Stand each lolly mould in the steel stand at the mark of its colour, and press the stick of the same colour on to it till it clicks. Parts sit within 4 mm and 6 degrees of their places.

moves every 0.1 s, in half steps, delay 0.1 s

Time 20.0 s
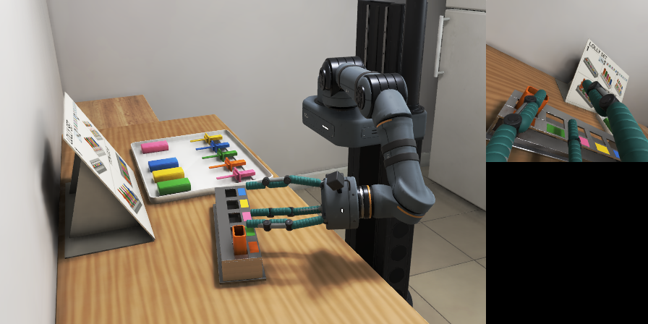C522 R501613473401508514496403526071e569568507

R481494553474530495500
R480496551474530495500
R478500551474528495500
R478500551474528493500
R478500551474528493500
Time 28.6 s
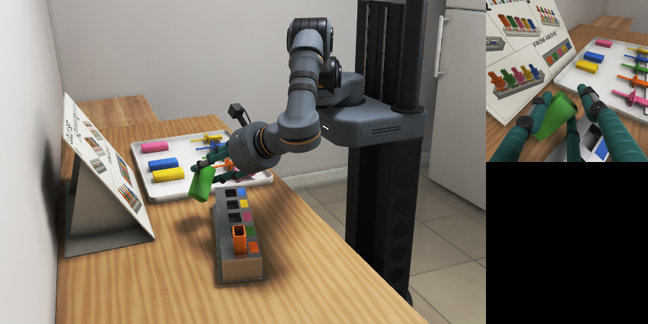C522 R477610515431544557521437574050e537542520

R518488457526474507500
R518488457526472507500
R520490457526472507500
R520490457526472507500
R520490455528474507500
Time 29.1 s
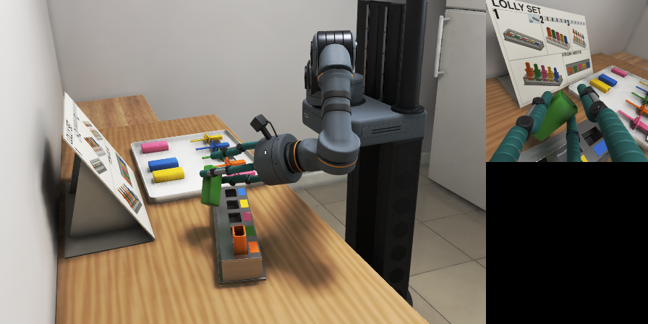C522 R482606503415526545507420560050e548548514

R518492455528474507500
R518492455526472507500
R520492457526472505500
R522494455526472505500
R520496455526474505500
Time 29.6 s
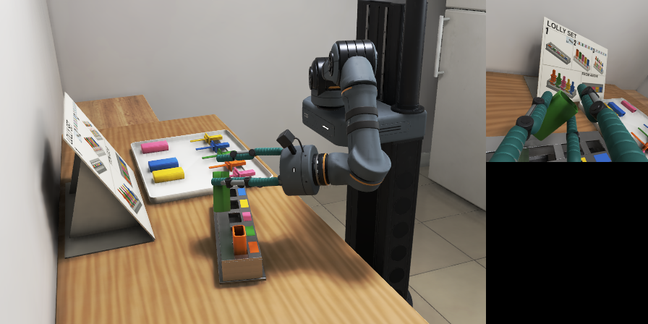C522 R487604491404512527499407538050e557552511

R520498455526474507500
R520500455526472507500
R520502455524472505500
R518508459526472505500
R514512467526474505500
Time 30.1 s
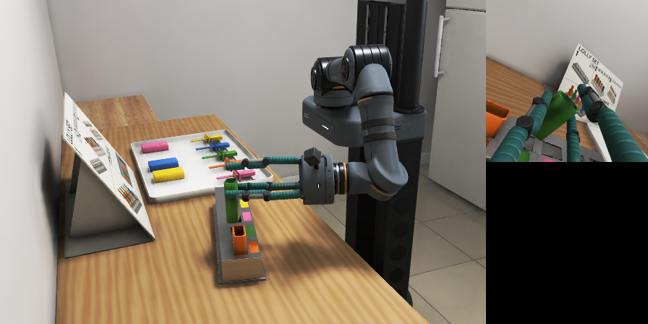C522 R493605479400502503498401513050e563554510

R509514478520478505500
R505514488514484503500
R502510496508492502500
hold
hold
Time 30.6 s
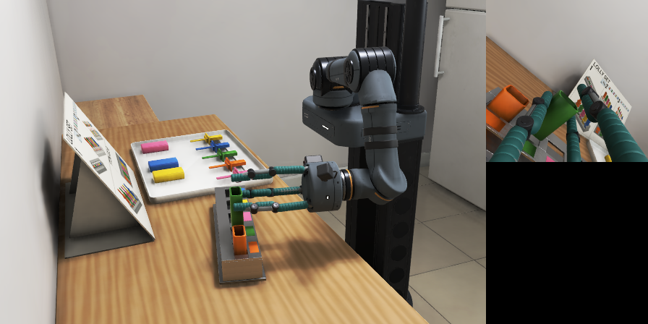C522 R494608475400500490500400500050e564555510

R498498500500500500500
hold
R498502500502500498500
R498506500
R496512500502502498500
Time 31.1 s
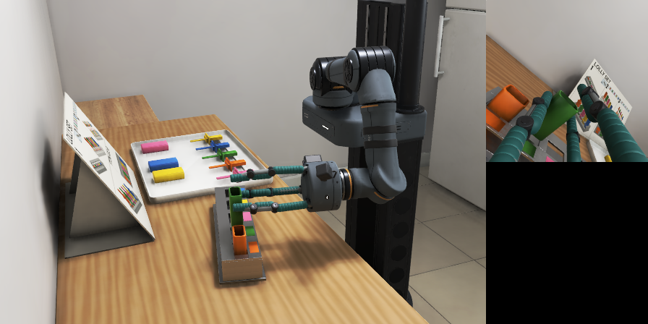C522 R494608475400501490499400499050e564555510

R498516500
R500522500
R502530500
R500536500
R500538500
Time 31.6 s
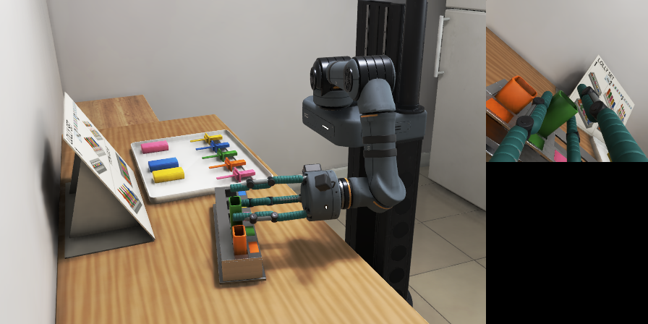C522 R494615475400501491499400499050e564561509

R500532500
R500524500
R500514500
R500508500
R500504500
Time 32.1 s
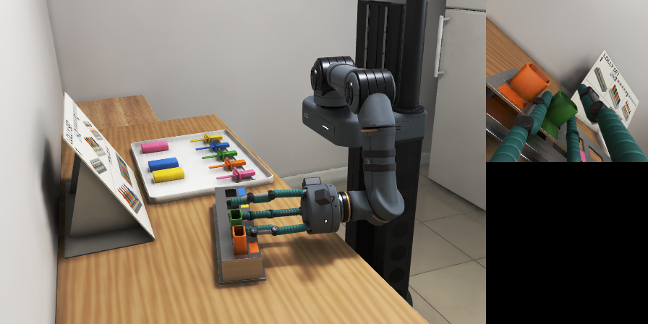C522 R494621475400502491499400499050e564567508

hold
hold
R500500500500500500510
R500500500500500500507
hold
hold
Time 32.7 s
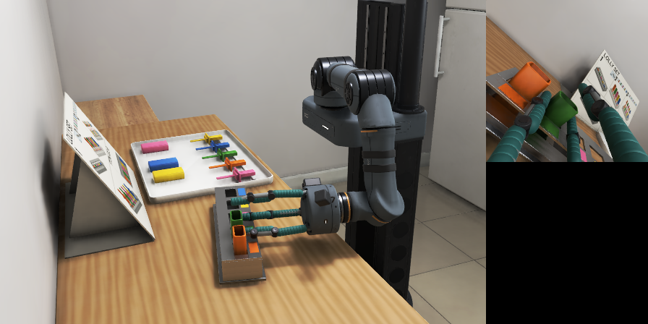C522 R494621476400502491499400499061e564567508

hold
hold
hold
hold
R522490501
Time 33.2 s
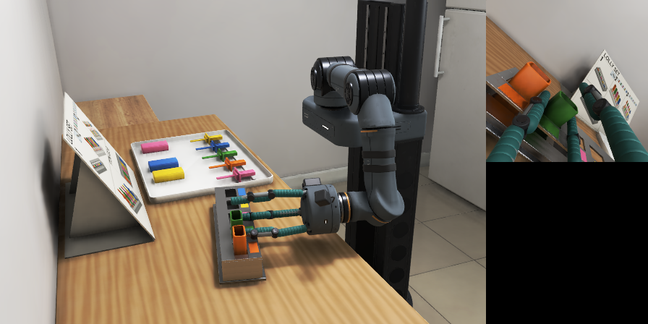C522 R494621476400502491499400499057e564567508

R542478506
R545466518494506498500
R530462537486516499514
R511466558480522497500
R496474576476526495500
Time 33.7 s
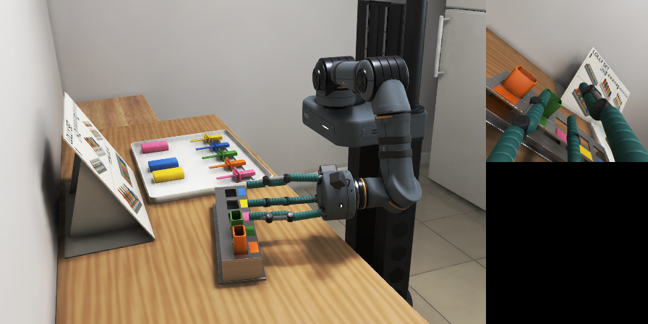C522 R502613483400503500497400509062e571558510

R482482585474528495500
R476490583474530495500
R472496583474530495500
R470498584472530495500
R468500584472530493500
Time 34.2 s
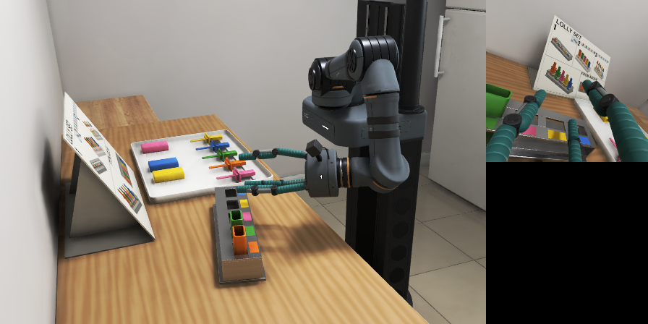C522 R496610506403511524498406534071e564548513

R468500582474530493500
R468502582474530495500
R468504580474528495500
R468504578474528493500
R466504580474528493500
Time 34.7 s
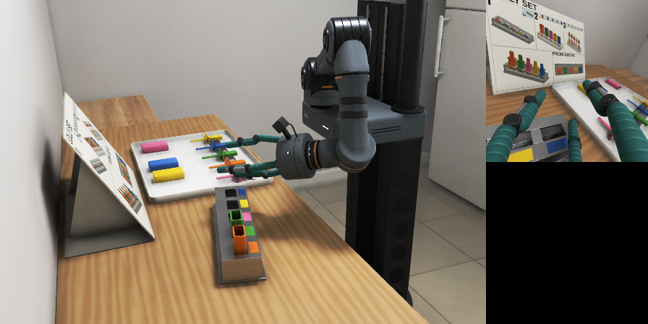C522 R487611528413525544505418557071e550538520

R466506578474528493500
R466508576474528493500
R466508576474530493500
R466506576474530495500
R466508576474528495500
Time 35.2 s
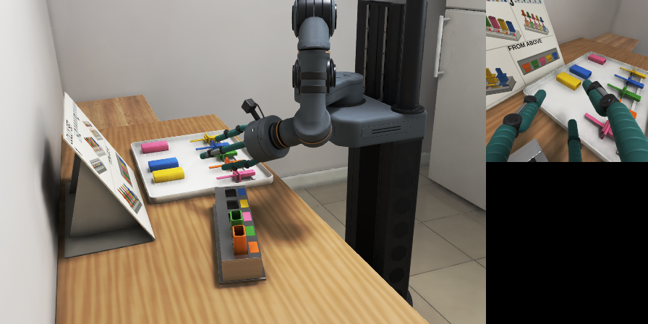C522 R477613549429542556519434573071e534528532

R464508576474528493500
R464508576474526493500
R465510574474526495500
R465510574474528495500
R465510572474528493500
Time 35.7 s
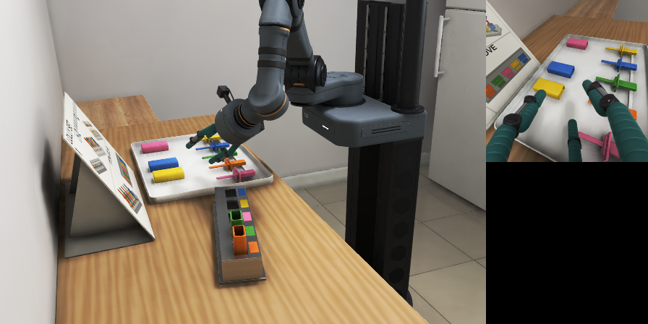C522 R468615570447560559536453580071e518518551

R463510574474528493500
R463510574474528493500
R463510572474526495500
R463510570474526495500
R463510572474528495500
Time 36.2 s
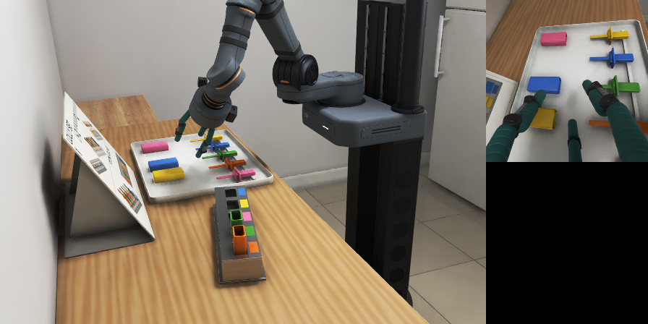C522 R457618590466577553555471578071e506512574

R461510572474528495500
R461512570474526495500
R463512570474526495500
R463512570474526495500
R461512570472526495500
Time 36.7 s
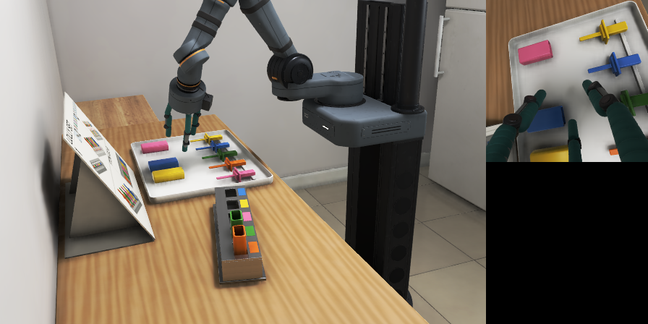C522 R447622609483590539573486566071e497511596

R461512570472526495500
R461512570474526495500
R461514568474526495500
R461514568474528495500
R465514562472528495500
